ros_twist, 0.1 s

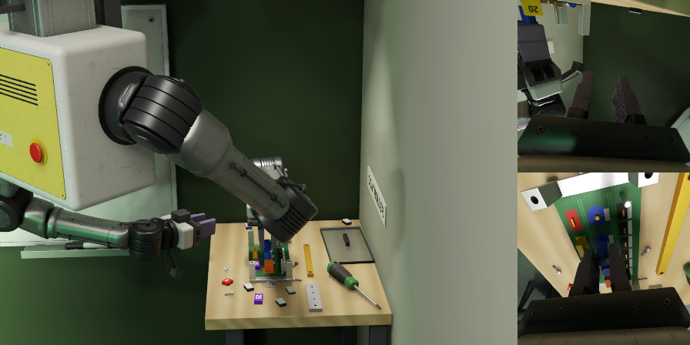R 529 14 53, 0 0 -100, 71 -70 0, 16. L 447 143 86, 99 -7 -8, 8 100 5, 29. Base. Camera -758 -1237 884, 67 66 -34, 70 -72 -2

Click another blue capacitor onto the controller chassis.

right_twist: {linear: {x: 0.000, y: 0.000, z: 0.000}, angular: {x: 0.00, y: 0.00, z: 0.00}}
right_gripper: {position: 0.000}
left_twist: {linear: {x: 0.000, y: 0.000, z: 0.000}, angular: {x: 0.00, y: 0.00, z: 0.00}}
left_gripper: {position: 0.029}
cmd_vel: {linear: {x: 0.000, y: 0.000}, angular: {z: 0.00}}
